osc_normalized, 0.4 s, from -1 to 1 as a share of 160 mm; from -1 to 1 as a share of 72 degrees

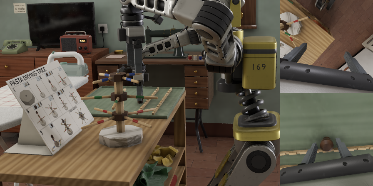R 476 -414 837, 0 0 -100, 14 -99 0, 55. L 299 345 1135, 0 0 -100, -42 91 0, 110. Base. Camera -48 1684 1391, 24 -94 -24, -97 -23 -4

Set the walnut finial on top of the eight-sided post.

[0.000, 0.000, 0.000, 0.000, 0.000, 0.000, 1.00, 0.000, 0.000, 0.000, 0.000, 0.000, 0.000, -1.00, 0.000, 0.000, 0.000]
